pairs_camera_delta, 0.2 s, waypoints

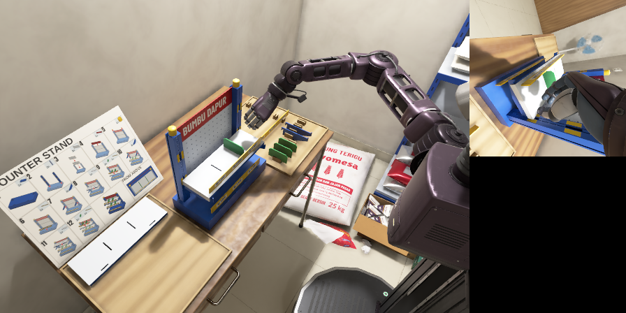R 67 -109 1029, -42 40 81, -46 68 -57, 14, tips 13 26 104, 18 53 106, 3 53 105, -11 53 102, -23 55 92. Base. Camera 873, 0 -70 -72

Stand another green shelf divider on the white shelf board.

position x=+40 y=+7 z=+38 rotation rx=-0.5 ry=+1.5 rz=-0.7 grip=-1 thumb thumb_x=+0 thumb_y=+0 thumb_z=+0 index index_x=+0 index_y=+0 index_z=+0 middle middle_x=+0 middle_y=-1 middle_z=+0 ring ring_x=+0 ring_y=+0 ring_z=+0 little little_x=+0 little_y=+0 little_z=+0 | base forward=+0 left=+0 turn_left=+0.0
